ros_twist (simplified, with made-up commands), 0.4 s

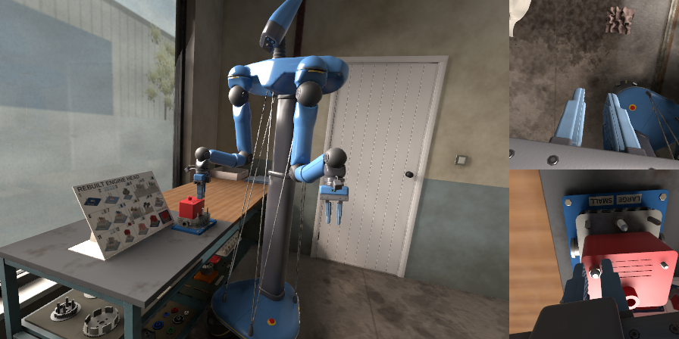R 309 -231 151, 0 0 -100, 88 47 0, 19. L 286 471 226, 10 14 -98, 26 -96 -11, 24. Base. Camera 1111 738 527, -78 -60 -17, -62 78 8

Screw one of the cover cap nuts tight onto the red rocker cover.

right_twist: {linear: {x: 0.001, y: 0.000, z: -0.001}, angular: {x: 0.00, y: 0.00, z: 0.30}}
right_gripper: {position: 0.019}
left_twist: {linear: {x: 0.000, y: 0.000, z: 0.000}, angular: {x: 0.00, y: 0.00, z: 0.00}}
left_gripper: {position: 0.024}
cmd_vel: {linear: {x: 0.000, y: 0.000}, angular: {z: 0.000}}
